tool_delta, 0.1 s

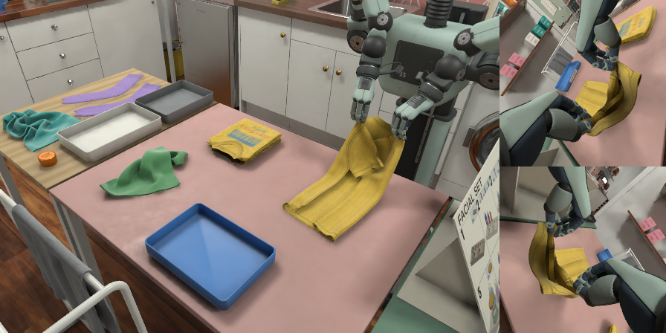R 332 553 993, 0 100 0, -38 0 -93, 0, tips 13 43 101, 19 46 104, 4 48 104, -10 43 102. L 417 553 908, -1 100 0, 92 0 39, 0, tips 13 -37 102, 17 -48 105, 3 -47 104, -10 -43 102. Base. Camera 1534, 0 59 81, 100 0 0

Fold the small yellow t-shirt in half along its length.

R498506501t502510495i499490496m500495498r500500500 L498495501t502485493i500514495m501503499r500500500 B500500500
